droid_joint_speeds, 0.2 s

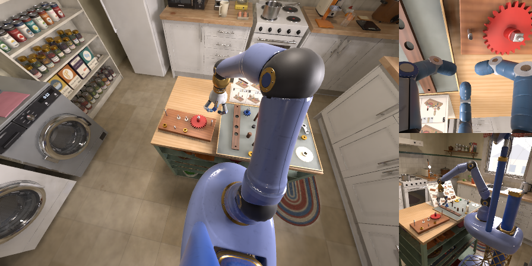R joints -10 26 12 102 -6 52 -30, 490 157 132, 1 1 -100, 58 82 1, 30, tips 0 -23 132, 20 12 132, -20 11 132. Torso joints 584. Base. Camera 5 163 712, 49 9 -87, 18 -98 0

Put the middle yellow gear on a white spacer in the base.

[0.52, 0.03, -0.08, -0.03, 0.03, 0.00, -0.66, 0.79, 0.000, 0.000, 0.000, 0.000, 0.000, 0.000, 0.000, 0.000, 0.000, 0.000, 0.000, 0.000, 0.00]
